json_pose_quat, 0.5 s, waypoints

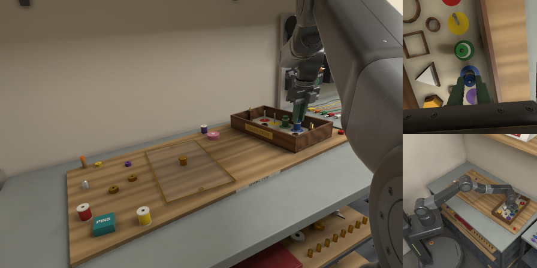R 805 -165 72, 13 6 -99, 42 -91 0, 20. Base. Camera -32 171 381, 93 4 -38, 1 -100 -9
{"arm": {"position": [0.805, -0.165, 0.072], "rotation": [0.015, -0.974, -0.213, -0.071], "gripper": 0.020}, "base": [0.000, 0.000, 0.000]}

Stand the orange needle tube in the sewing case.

{"arm": {"position": [0.804, -0.164, 0.077], "rotation": [0.014, -0.975, -0.212, -0.069], "gripper": 0.035}}
